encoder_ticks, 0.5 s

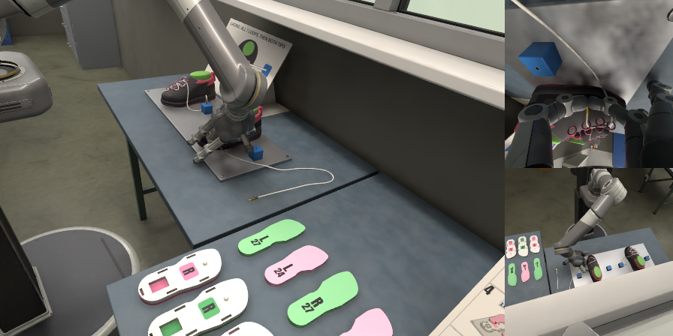R joints 14 61 -46 92 44 96 75, 547 -289 49, 26 50 -83, -95 26 -14, 0, tips 0 -13 158, 30 106 170, 0 7 160, -30 104 173. Torso joints 754. Base. Camera 50 -923 532, 56 59 -58, 76 -64 9
2212,2737,1529,3097,2547,3141,2897,0,0,-13,158,30,106,170,0,7,160,-30,104,173,754,0,0,2048

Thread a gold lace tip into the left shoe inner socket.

2180,2721,1504,3111,2541,3137,2947,12,0,-20,158,30,121,160,0,17,160,-30,118,163,754,0,0,2048
